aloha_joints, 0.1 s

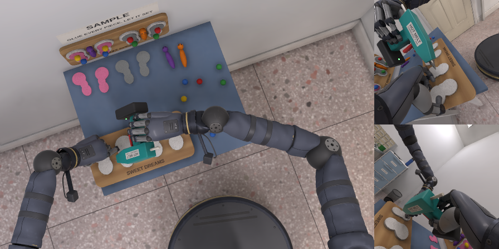R joints 63 6 -71 83 105 -27 -55, 484 253 938, 13 70 -70, -14 71 69, 22, tips 16 26 125, 22 64 125, 5 63 125, -12 62 122, -28 60 109. L joints 75 82 -90 97 122 -59 -71, 446 383 812, 0 -1 -100, -31 95 -1, 25, tips 16 -19 107, 16 -74 108, 6 -43 74, -10 -41 65, -22 -39 59. Torso joints 598. Base. Camera 318 135 2164, 14 -2 -99, -13 -99 0
[1.312, 1.434, -1.563, 1.699, 2.134, -1.028, -1.240, 0.26, 0.016, -0.019, 0.107, 0.016, -0.074, 0.108, 0.006, -0.043, 0.074, -0.010, -0.041, 0.065, -0.022, -0.039, 0.059, 1.097, 0.101, -1.234, 1.456, 1.834, -0.470, -0.962, 0.23, 0.016, 0.026, 0.125, 0.022, 0.064, 0.125, 0.005, 0.063, 0.125, -0.012, 0.062, 0.122, -0.028, 0.060, 0.109, 0.598, 0.000, 0.000, 0.000]

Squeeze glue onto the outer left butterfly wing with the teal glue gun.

[1.331, 1.330, -1.528, 1.551, 2.154, -1.129, -1.300, 0.21, 0.017, -0.023, 0.107, 0.017, -0.072, 0.108, 0.006, -0.043, 0.074, -0.010, -0.040, 0.066, -0.021, -0.039, 0.059, 1.071, 0.017, -1.199, 1.335, 1.861, -0.509, -1.060, 0.07, 0.015, 0.060, 0.112, 0.021, 0.049, 0.120, 0.004, 0.055, 0.121, -0.012, 0.057, 0.120, -0.026, 0.058, 0.108, 0.598, 0.000, 0.000, 0.000]
